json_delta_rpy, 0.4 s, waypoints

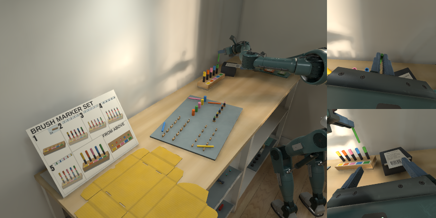R 661 209 109, 67 72 -18, 74 -68 0, 110. L 700 400 220, 84 40 -38, 43 -90 0, 9. Base. Camera -837 1265 795, 82 -23 -53, -27 -96 0

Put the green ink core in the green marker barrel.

{"right": {"position": {"x": -0.1, "y": 0.0, "z": 0.0}}, "left": {"position": {"x": 8.4, "y": -3.3, "z": -9.8}, "rotation": {"roll": 0.4, "pitch": -1.3, "yaw": -1.7}, "grip": 0.00}, "base": {"forward": -0.1, "left": 0.2, "turn_left": 0.0}}
